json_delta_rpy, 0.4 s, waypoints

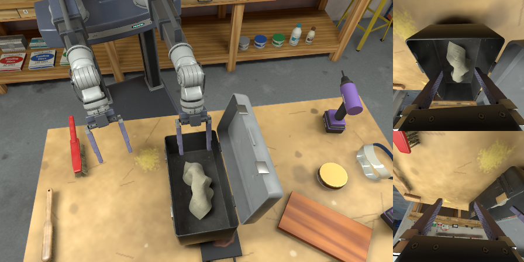R 702 -171 151, 64 0 -77, 0 100 0, 80. L 770 69 125, 46 -14 -88, 20 98 -5, 80. Camera 1216 -125 921, -52 23 -82, 40 92 0

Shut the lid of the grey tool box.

{"right": {"position": {"x": -0.2, "y": 0.0, "z": 0.3}}, "left": {"position": {"x": -89.9, "y": 58.6, "z": 44.9}, "rotation": {"roll": -9.0, "pitch": -15.8, "yaw": 5.7}}}
